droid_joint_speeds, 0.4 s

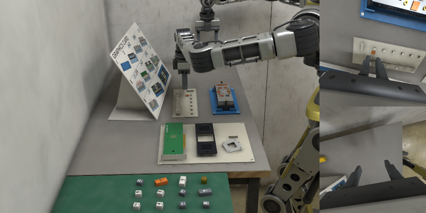R joints 94 32 -98 67 -85 85 -83, 560 -214 121, 0 0 -100, -88 -48 0, 67. L joints 77 23 -84 76 -102 88 -101, 516 101 52, 0 0 -100, -44 90 0, 17. Torso joints 435. Base. Camera -186 1391 722, 48 -75 -46, -86 -51 -7

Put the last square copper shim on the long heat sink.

[0.00, 0.00, 0.00, 0.00, 0.00, 0.00, 0.00, 0.39, -0.04, -0.02, -0.02, -0.04, -0.02, -0.04, 0.03, 0.82, 0.000, 0.000, 0.000, 0.000]
